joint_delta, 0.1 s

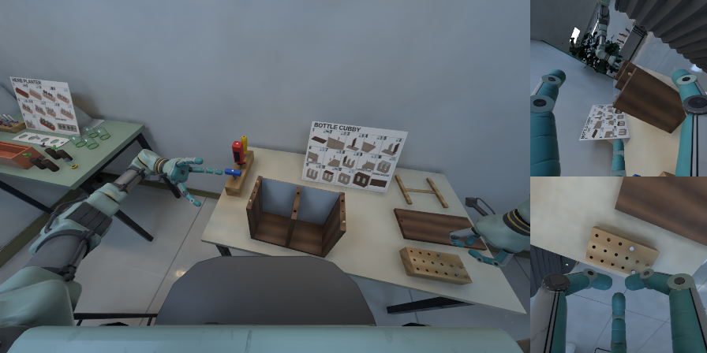R joints 80 96 -100 98 -115 83 -93, 293 -606 182, -1 0 -100, -34 -94 0, 19, tips 0 -18 132, 15 9 132, -15 9 133. L joints 50 39 -51 55 -77 127 96, 478 195 282, -33 -94 0, -82 29 -50, 142, tips 0 82 146, 71 -41 146, -71 -41 147. Torso joints 435. Base. Head 0 49. Camera 103 -1 727, 66 0 -75, 0 -100 0

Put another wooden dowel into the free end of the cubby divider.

R479481442415564402405499i500499500m500499500 L500499498496499502496500t500500500i500500500m500500500 T502 B500500500
